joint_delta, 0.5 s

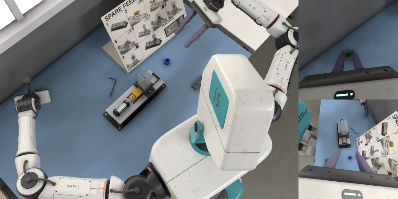R joints 92 63 -78 88 -54 86 -61, 481 -237 219, 0 64 -76, 100 0 0, 62. L joints 83 57 -97 74 -90 39 0, 669 372 26, 58 -19 -79, -30 -95 0, 28. Torso joints 306. Base. Camera 0 277 1197, 30 -24 -92, -53 -85 4

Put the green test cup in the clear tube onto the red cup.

R501500500499500501501500 L561525506538503562514472 T499 B500500500
